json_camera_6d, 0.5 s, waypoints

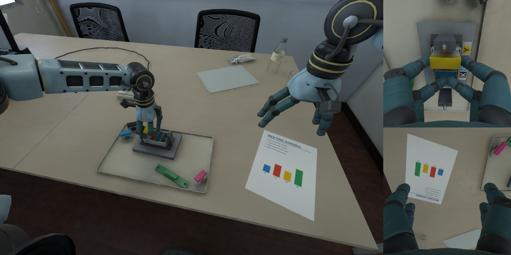R 241 -15 402, 0 67 74, -98 -15 13, 112, tips 19 -66 131, 19 66 131, -19 66 131, -19 -66 131. L -148 11 618, -1 68 73, 24 -71 66, 41, tips 19 26 130, 19 -31 131, -19 -7 125, -19 7 126. Base. Camera 552, 0 -67 -75
{"right": {"position": [0.241, -0.015, 0.402], "rotation": [-0.200, 0.730, -0.654, -0.980, -0.149, 0.134], "gripper": 0.112, "thumb": [0.019, -0.066, 0.131], "index": [0.019, 0.066, 0.131], "middle": [-0.019, 0.066, 0.131], "ring": [-0.019, -0.066, 0.131]}, "left": {"position": [-0.148, 0.011, 0.618], "rotation": [-0.971, -0.180, 0.157, 0.239, -0.710, 0.663], "gripper": 0.041, "thumb": [0.019, 0.026, 0.130], "index": [0.019, -0.031, 0.131], "middle": [-0.019, -0.007, 0.125], "ring": [-0.019, 0.007, 0.126]}, "base": [0.000, 0.000, 0.000]}

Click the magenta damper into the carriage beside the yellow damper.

{"right": {"position": [0.242, -0.015, 0.402], "rotation": [-0.200, 0.730, -0.654, -0.980, -0.149, 0.134], "gripper": 0.112, "thumb": [0.019, -0.066, 0.131], "index": [0.019, 0.066, 0.131], "middle": [-0.019, 0.066, 0.131], "ring": [-0.019, -0.066, 0.131]}, "left": {"position": [-0.147, 0.009, 0.614], "rotation": [-0.971, -0.178, 0.160, 0.239, -0.710, 0.662], "gripper": 0.062, "thumb": [0.019, 0.038, 0.131], "index": [0.019, -0.039, 0.131], "middle": [-0.019, -0.036, 0.131], "ring": [-0.019, 0.036, 0.131]}, "base": [0.000, 0.000, 0.000]}
